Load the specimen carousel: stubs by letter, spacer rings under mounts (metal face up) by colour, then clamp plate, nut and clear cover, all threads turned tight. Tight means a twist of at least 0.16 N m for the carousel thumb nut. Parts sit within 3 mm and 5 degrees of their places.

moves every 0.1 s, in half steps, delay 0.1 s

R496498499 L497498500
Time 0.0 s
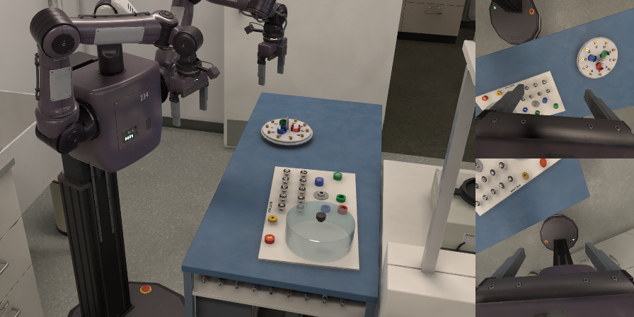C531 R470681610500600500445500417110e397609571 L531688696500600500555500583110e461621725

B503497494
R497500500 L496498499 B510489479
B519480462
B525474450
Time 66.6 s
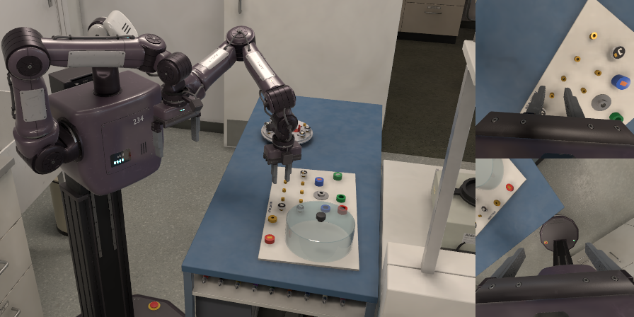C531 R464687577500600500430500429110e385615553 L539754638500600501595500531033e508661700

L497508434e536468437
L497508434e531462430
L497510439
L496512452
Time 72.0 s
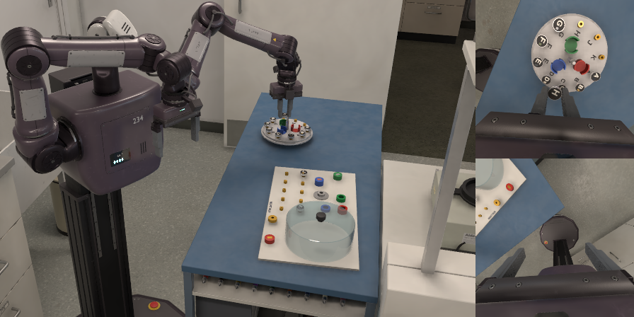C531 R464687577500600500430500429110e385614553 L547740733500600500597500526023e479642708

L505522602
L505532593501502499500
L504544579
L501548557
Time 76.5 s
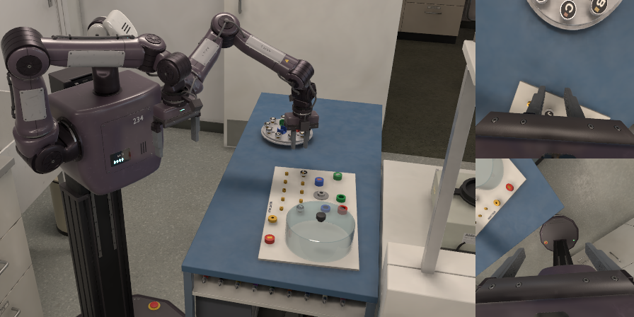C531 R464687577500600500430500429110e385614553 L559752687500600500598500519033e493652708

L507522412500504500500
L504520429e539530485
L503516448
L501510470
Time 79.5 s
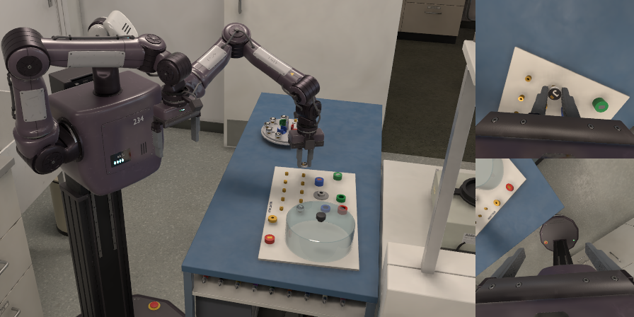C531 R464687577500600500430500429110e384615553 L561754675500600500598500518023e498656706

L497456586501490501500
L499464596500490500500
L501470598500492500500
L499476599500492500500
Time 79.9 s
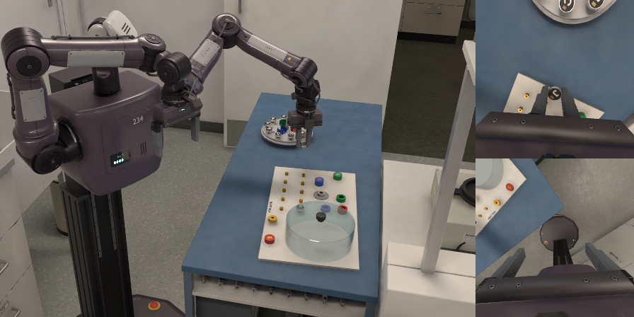C531 R464687577500600500430500429110e385615553 L561746695500600500597500525023e491649707

L496480599500490500500
L498482600501490499500
L498486600501490499500
L498490600501490501500
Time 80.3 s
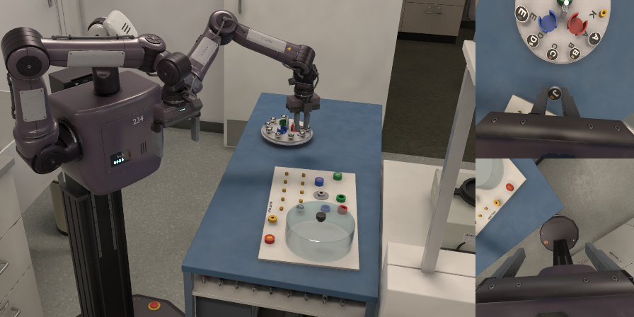C531 R464687577500600500430500429110e384615553 L561743717500600499595500532023e489648707

L498494600501492501500
L499500602501492499500
L499504602501490499500
L498510600500490500500
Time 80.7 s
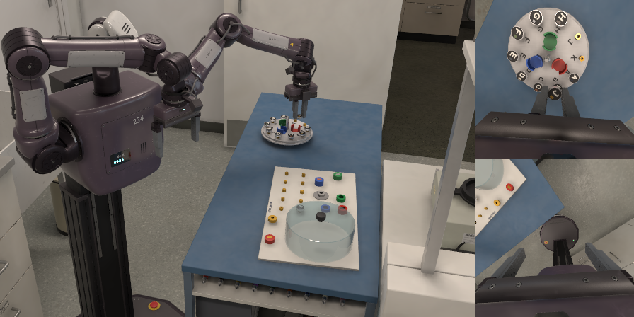C531 R464687577500600500430500429110e384615553 L561743737500600500593500538023e492650707

L496518596500492500500
L499530585501492499500
L499540571501490499500
L497542544
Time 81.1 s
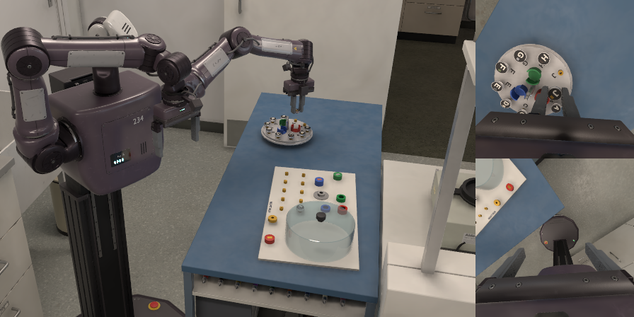C531 R464687577500600500430500429110e384615553 L561748757500600499590501544023e500661707

L496534521503496500500
L497518506
hold
hold
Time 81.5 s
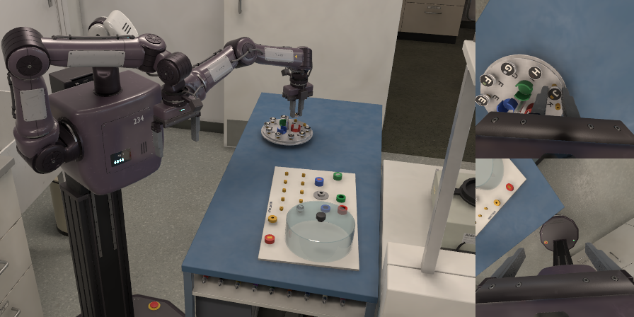C531 R464687577500600500430500429110e384615553 L562755762500600500589500546023e504669707

hold
hold
hold
hold
L493498499
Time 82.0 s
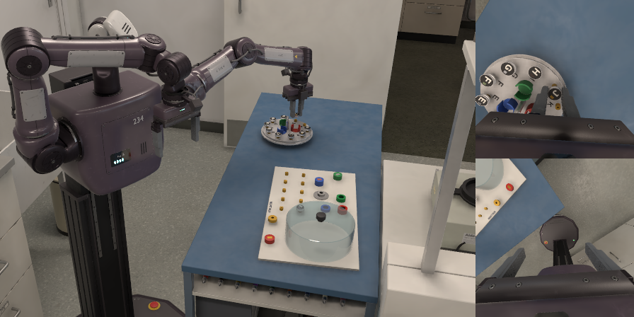C531 R464687577500600500430500429110e384615553 L562755762500600500589500546023e504669707

hold
L496498499
hold
hold
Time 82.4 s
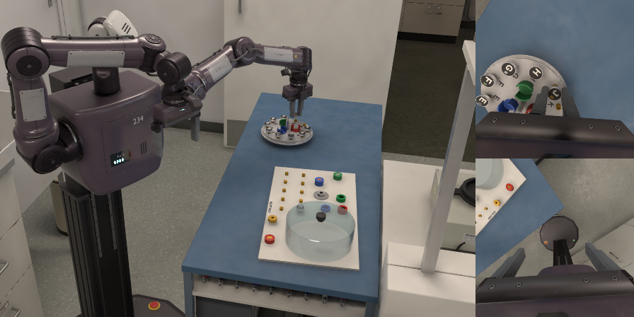C531 R464687577500600500430500429110e384615553 L561755762500600500589500546023e504669707

L496502499
L497508500
L497512500
L496514499
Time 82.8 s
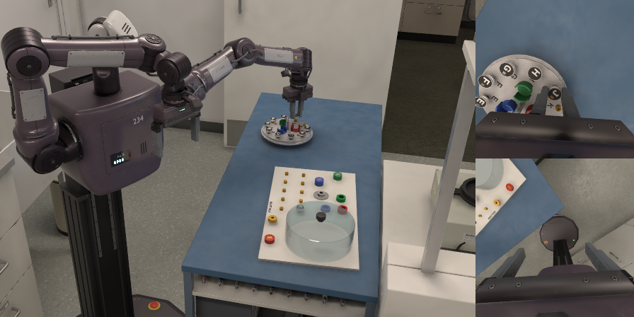C531 R464687577500600500430500429110e384615553 L562756762500600500589500546023e504670707

L496512499
L496510499499500499500
hold
L496502499
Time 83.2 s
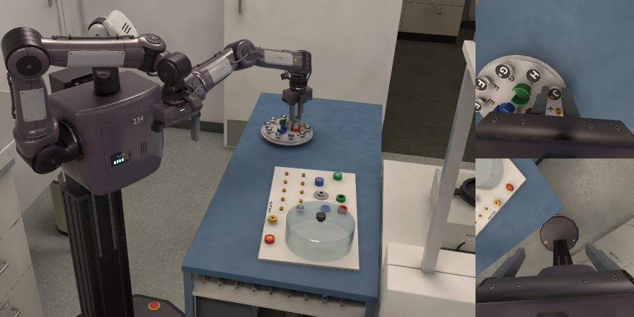C531 R464687577500600500430500429110e384615553 L561759762500600500589500547023e504672708

hold
hold
L496502499500500500510
hold
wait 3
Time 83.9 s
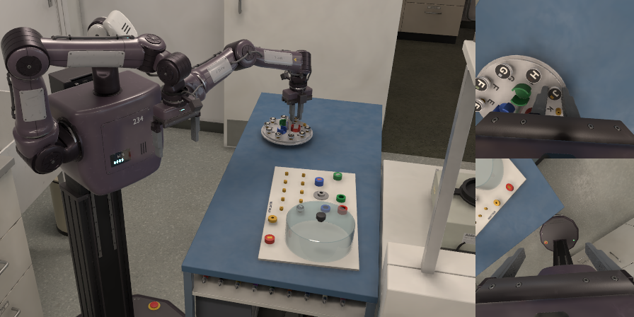C531 R464687577500600500430500429110e384615553 L561759762500600500589500546033e504672708

hold
L496484499
L497464497
L496448487
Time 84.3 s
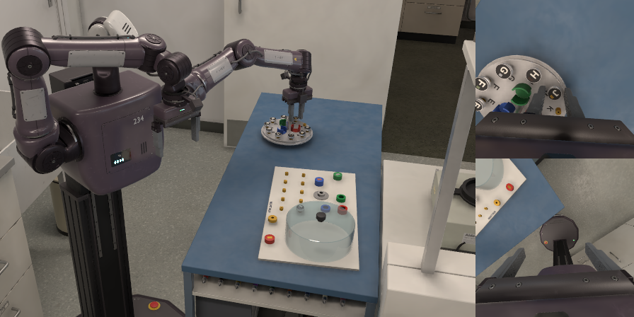C531 R464687578500600500430500429110e384615553 L562757762500600500589500547033e504671708

L494438469
L492440445
L490452421
L490466404
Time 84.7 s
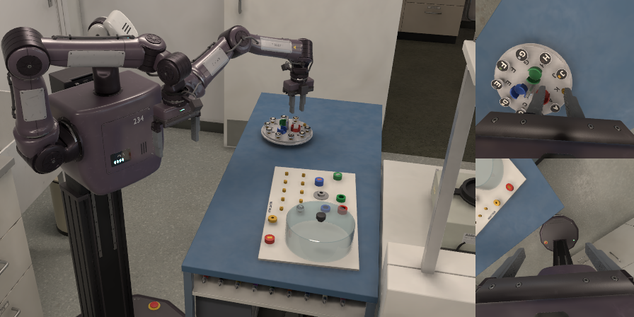C531 R464687577500600500430500429110e384615553 L561744750500600500589500547033e496657708

L489478398
L491488397
L491494397e477478500
L491498397e484486502
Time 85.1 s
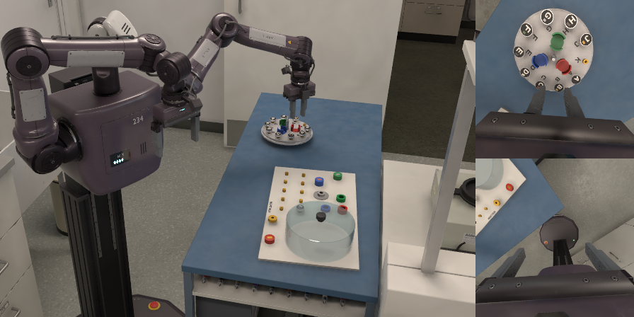C531 R464687577500600500429500429110e384614553 L559741728500600500589499547033e488649709

L489500396
L491504394
L489506396
L491508397
